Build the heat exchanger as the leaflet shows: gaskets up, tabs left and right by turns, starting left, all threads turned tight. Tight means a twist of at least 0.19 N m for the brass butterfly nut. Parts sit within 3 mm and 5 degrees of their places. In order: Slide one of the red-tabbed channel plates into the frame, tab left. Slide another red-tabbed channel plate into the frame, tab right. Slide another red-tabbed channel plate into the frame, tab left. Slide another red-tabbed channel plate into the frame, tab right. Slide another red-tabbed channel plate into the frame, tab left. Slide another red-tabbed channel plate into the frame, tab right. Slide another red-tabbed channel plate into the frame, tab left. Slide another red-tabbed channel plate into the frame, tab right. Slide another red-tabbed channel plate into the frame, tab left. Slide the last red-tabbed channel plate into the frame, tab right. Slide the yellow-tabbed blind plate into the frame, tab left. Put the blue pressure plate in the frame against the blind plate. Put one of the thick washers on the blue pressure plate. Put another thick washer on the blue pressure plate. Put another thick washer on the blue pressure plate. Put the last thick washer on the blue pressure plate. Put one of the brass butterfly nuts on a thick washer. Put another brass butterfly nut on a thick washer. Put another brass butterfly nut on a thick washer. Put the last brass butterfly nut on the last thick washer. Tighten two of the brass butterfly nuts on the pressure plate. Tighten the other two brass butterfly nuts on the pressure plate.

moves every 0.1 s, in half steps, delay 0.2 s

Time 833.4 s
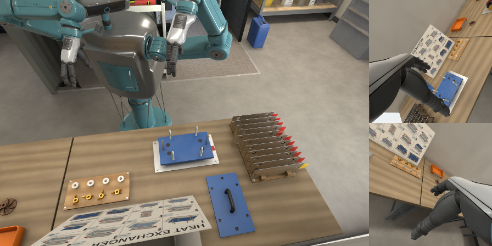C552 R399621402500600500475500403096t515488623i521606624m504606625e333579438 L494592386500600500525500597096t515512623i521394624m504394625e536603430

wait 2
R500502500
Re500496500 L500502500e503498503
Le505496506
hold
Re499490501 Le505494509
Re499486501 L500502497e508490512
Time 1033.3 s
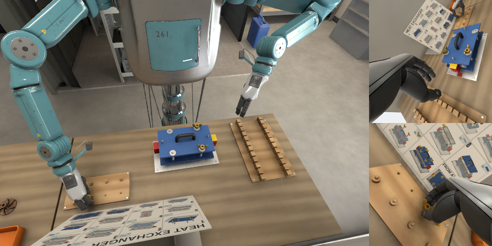C552 R416679303500600500541500409018t515531624i524564625m506565625e391576368 L556631371500600499542501591032t515477624i524430625m507430625e621567439

Ri500496500m500496500
Rt500504500i500495500m500496500
Rt500505500i500495500m500496500
R499498499t500501500i500501500m500496500
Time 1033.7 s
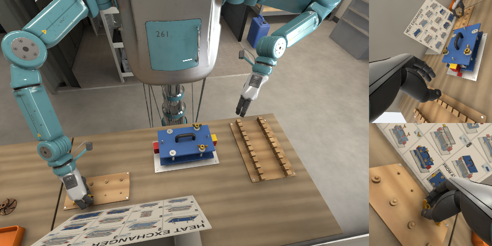C552 R416679303500600500541500409012t515532625i524559625m506560625e392576368 L556631371500600499542501591032t515477624i524430625m507430625e621567439

R499486501t500504498i499498499m500500499
R501468501500498500500t501509497i499496498m500498498
R517446506500490500500t501510497i499495498
R531436512500480500500m500497499
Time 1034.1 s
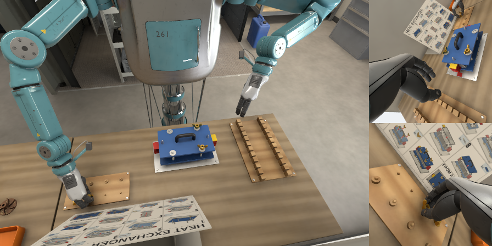C552 R416677303500600500541500409010t515533624i524558626m506558625e390573368 L556632371500600499542501591032t515477624i524430625m507430625e621567439

R531452515500478500500i499495499
R528474515500480500500t501509498m500496499
R526486514501480499500t501510497i499494498
R527486511501480499500
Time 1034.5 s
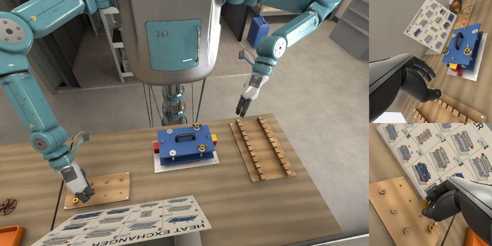C552 R421666305500600499551500414009t515534624i524558625m506558625e389564367 L556631371500600499542501591032t515477624i524430625m507430625e621567439

R524486511503482500500t501508498i499495498
R524486511503482500500
R524486511503482500500
R532482516501476501500
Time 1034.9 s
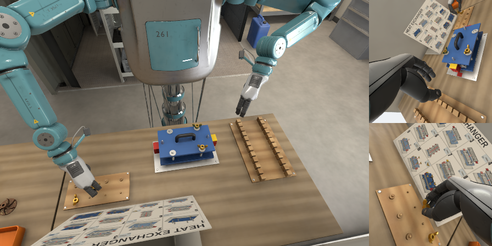C552 R427663308500600499564499423009t515534624i524558625m506558625e389560367 L556631371500600499542501591032t515477624i524430625m507430625e621567439

R563468529500454500500
R594456541500434500500e522474488
R608450547500424500500e529480484
R609450548500422500500t501509497e532488484
